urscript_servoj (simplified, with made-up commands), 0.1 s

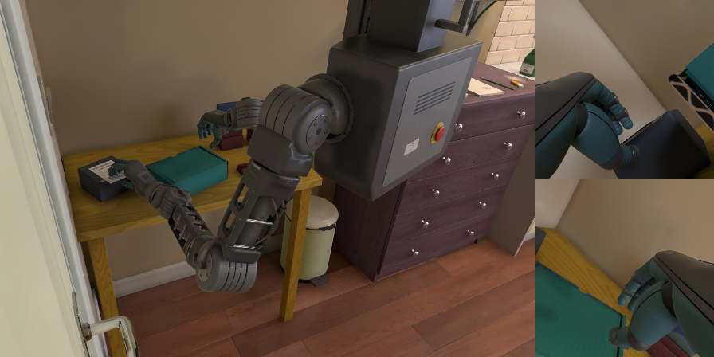R joints 47 13 -72 102 -7 -84 72, 549 59 151, 37 0 -93, 93 4 37, 31, tips 15 24 124, 21 69 125, 4 70 125, -13 69 122. L joints 1 24 -20 89 -95 -36 113, 622 318 78, 84 26 -47, -47 -6 -88, 23, tips 15 -28 125, 21 -65 125, 4 -66 125, -13 -66 122. Torso joints 426. Base. Camera -390 755 752, 58 -61 -53, -69 -72 7
right: servoj([0.8119, 0.2345, -1.2627, 1.7732, -0.1220, -1.4642, 1.2535])
right: rq_move(174)
right: set_thumb([0.015, 0.024, 0.124])
right: set_index([0.021, 0.069, 0.125])
right: set_middle([0.004, 0.070, 0.125])
right: set_ring([-0.013, 0.069, 0.122])
left: servoj([0.0174, 0.4130, -0.3473, 1.5453, -1.6499, -0.6328, 1.9699])
left: rq_move(194)
left: set_thumb([0.015, -0.028, 0.125])
left: set_index([0.021, -0.065, 0.125])
left: set_middle([0.004, -0.066, 0.125])
left: set_ring([-0.013, -0.066, 0.122])
set_torso([0.426])
set_base([0.000, 0.000, 0.0000])

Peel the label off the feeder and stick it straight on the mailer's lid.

right: rq_move(175)
right: set_middle([0.004, 0.069, 0.125])
left: servoj([0.0163, 0.4136, -0.3468, 1.5471, -1.6489, -0.6323, 1.9681])
left: rq_move(221)
left: set_thumb([0.015, -0.033, 0.125])
left: set_index([0.021, -0.060, 0.125])
left: set_middle([0.004, -0.060, 0.125])
left: set_ring([-0.013, -0.060, 0.122])
set_base([0.000, 0.000, -0.0001])
